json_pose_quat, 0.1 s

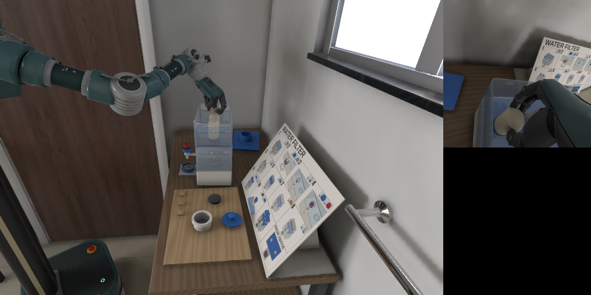R 708 -241 263, 9 15 -98, 39 -92 -10, 32, tips 11 24 124, 25 71 125, 6 71 125, -10 43 56, -22 42 51. Base. Camera 138 -1043 628, 53 70 -49, 80 -60 0
{"arm": {"position": [0.708, -0.241, 0.263], "rotation": [0.064, -0.977, -0.195, -0.059], "gripper": 0.032, "thumb": [0.011, 0.024, 0.124], "index": [0.025, 0.071, 0.125], "middle": [0.006, 0.071, 0.125], "ring": [-0.010, 0.043, 0.056], "little": [-0.022, 0.042, 0.051]}, "base": [0.000, 0.000, 0.000]}

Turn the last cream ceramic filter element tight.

{"arm": {"rotation": [0.065, -0.977, -0.195, -0.059], "gripper": 0.018, "thumb": [0.012, 0.026, 0.124], "index": [0.025, 0.070, 0.125], "middle": [0.006, 0.070, 0.125], "ring": [-0.010, 0.042, 0.056]}}
